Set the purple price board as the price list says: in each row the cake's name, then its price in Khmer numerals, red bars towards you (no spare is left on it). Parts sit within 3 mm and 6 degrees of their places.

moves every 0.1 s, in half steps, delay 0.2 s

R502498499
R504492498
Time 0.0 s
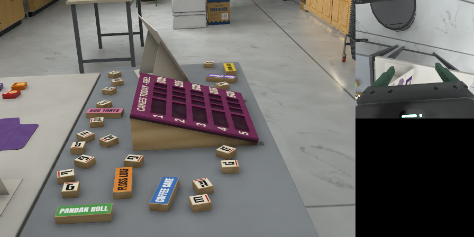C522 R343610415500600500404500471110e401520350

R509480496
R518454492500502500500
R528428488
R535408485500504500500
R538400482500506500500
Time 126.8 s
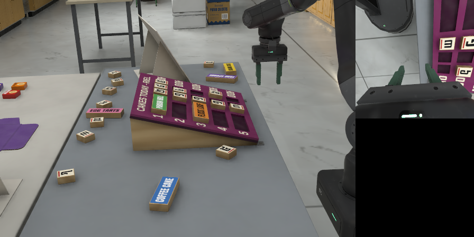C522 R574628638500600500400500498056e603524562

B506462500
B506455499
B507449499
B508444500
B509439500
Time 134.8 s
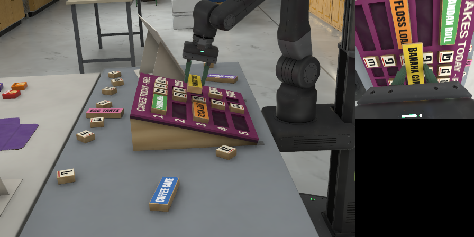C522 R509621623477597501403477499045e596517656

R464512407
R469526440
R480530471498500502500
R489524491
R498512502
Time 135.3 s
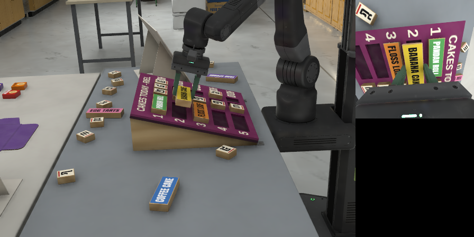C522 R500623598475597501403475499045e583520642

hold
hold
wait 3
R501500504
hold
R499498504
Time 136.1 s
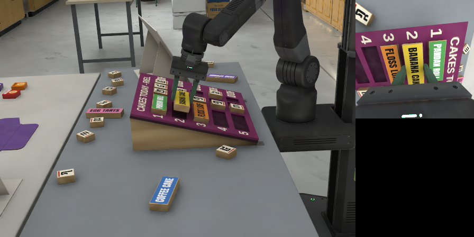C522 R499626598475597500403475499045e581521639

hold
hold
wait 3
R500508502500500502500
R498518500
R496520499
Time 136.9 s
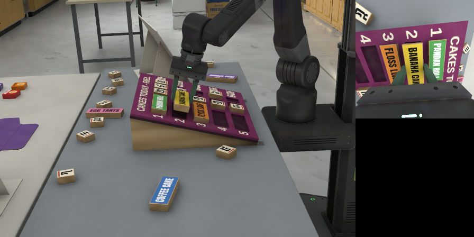C522 R499626598474597500403474499045e581521640

R496518501
R496514501
R498512502
R498510502
R500506502
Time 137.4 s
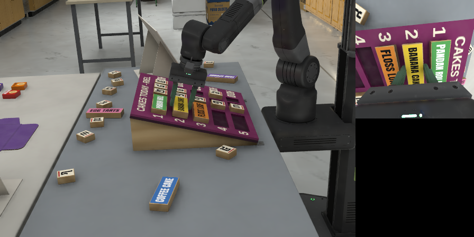C522 R498631598474597500403474499045e578522637

hold
hold
R502500502500500500511
hold
hold
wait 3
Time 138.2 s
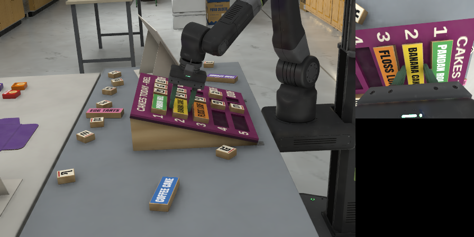C522 R497633598474596500404474499045e577523637

R500498500
hold
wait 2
R504480502
R506460503
R493436509500498498500
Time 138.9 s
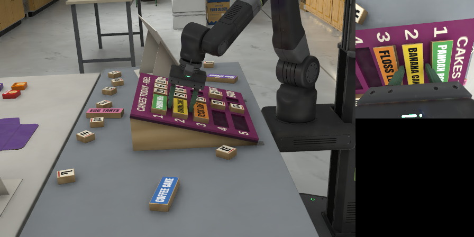C522 R497633598474597500403474499056e577523636

R471424519
R437438532499498494500
R404460544499498492510
R385484550501498490500
R383494549501496490500
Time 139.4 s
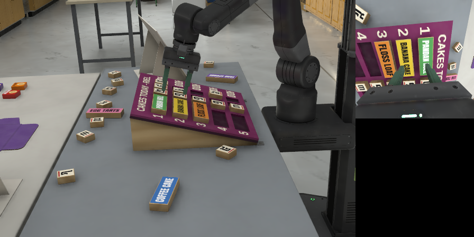C522 R491618601476597500403476498056e579521641

R383500549501496490500
R383498549501496490500
R383500549501496490500
R385502550499496490500
R387512550499496490500
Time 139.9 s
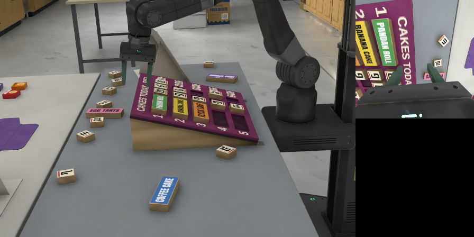C522 R460616614486599500401486494066e554532637

R391526547499496490500
R409554537501498492500
R432580530501498494500
R461592517501498496500
R483590508501498496500
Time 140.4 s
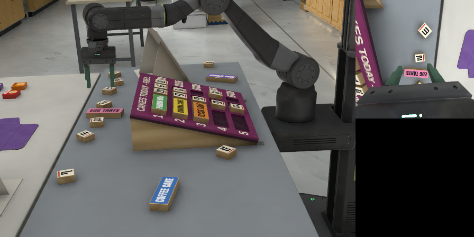C522 R430622626497600500400497491066e524556637

R496566501
R500542500
R502518500
R502504500
hold
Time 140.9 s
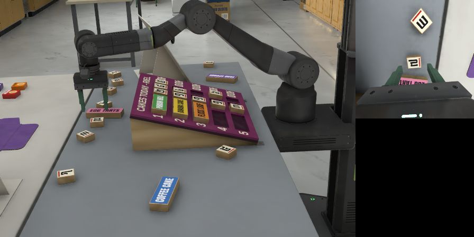C522 R424642628500600500401500490066e515568637

hold
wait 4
R504516502
R506534503498498500500
R506542503
R504536502500500500500
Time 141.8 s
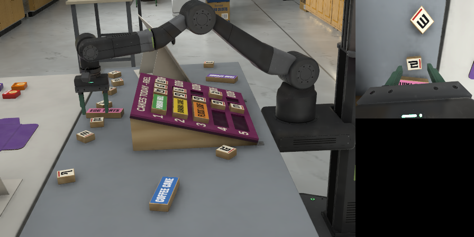C522 R424645628500600500401500490066e515568637

R502526502
R500514500
R502504500
hold
hold
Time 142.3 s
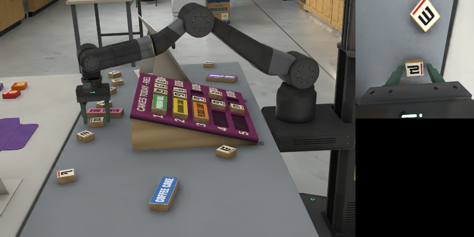C522 R425653628500600500401500489066e514570637

R502498502500500500468
hold
hold
R502498500
hold
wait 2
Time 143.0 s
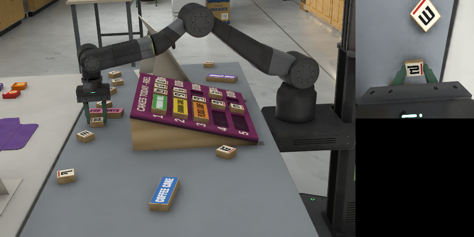C522 R425653628500600500401500489045e514570637

hold
R502482502500498500500
R502462502500494502500
R502428500499476504500
R502402500499454504500
R502386502501436504500
R507386505503424506500
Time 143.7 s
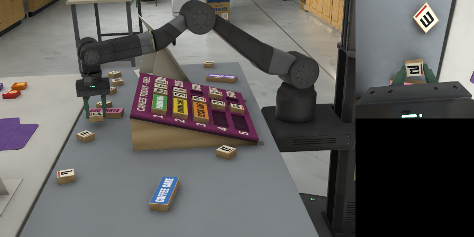C522 R425645628499600500402499481045e516567637

R521394507503418506500
R537406511505418507500
R556430517507418507500
R572450521507416507500
R582474523507416507500
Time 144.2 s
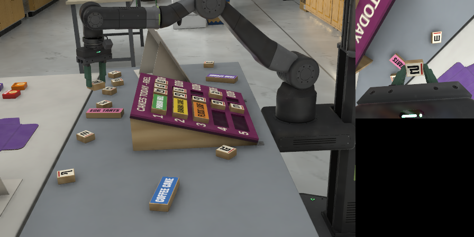C522 R429617630493600500436495423045e525555639

R584490523509418507500
R586502523511418507500
R585506525513418508500
R585508525513418506500
R585506525513418506500
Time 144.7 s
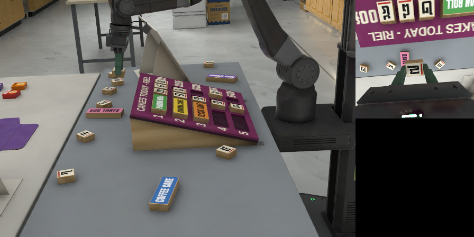C522 R449611635486599499508501400045e548534645

R587506525515418506500
R593508526517418506500
R597510527517418506500
R603512529517420506500
R609518532519424507500
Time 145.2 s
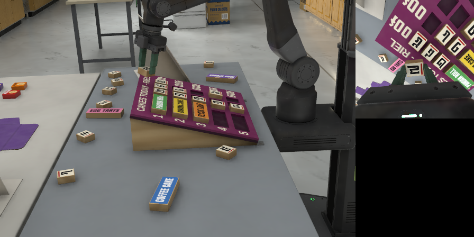C522 R472614642480598500574515435045e570522651

R605526530517432506500
R576534522514450504500
R539538513508470501500
R511534505504486501500
R498526502
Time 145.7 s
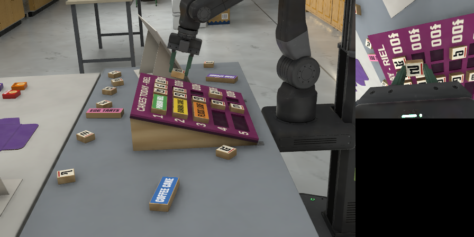C522 R498620650474596500596526495045e592517658

R498514500
hold
R500498500
hold
hold
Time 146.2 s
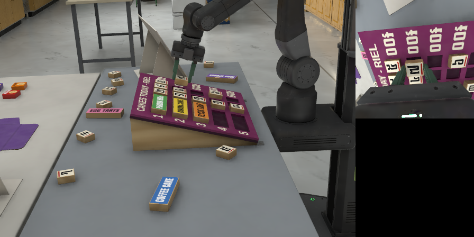C522 R499626651474596500596526501045e590517658

hold
hold
R500500500
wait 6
R498508500500500498500
R494518501
R492522501
R496520501
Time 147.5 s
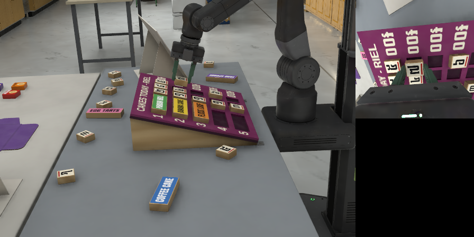C522 R498627650474597500597526501045e589517657

R498516500
R498512500
R498510500
R500506502
R500502502
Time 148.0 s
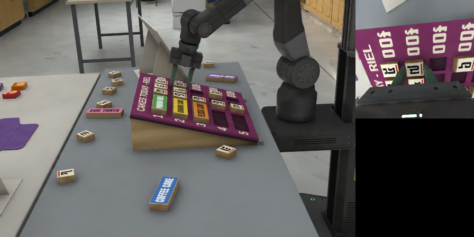C522 R497632650474597500597526501045e585518656

hold
hold
R502500500500500500511
hold
hold
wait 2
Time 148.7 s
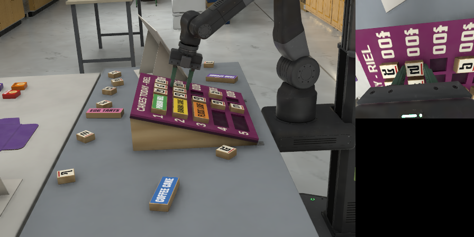C522 R497633651474597500597526501048e584518656

R500498500
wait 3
R506484501
R512468504500502500500
R522458521498512500500
R533458545494524499500
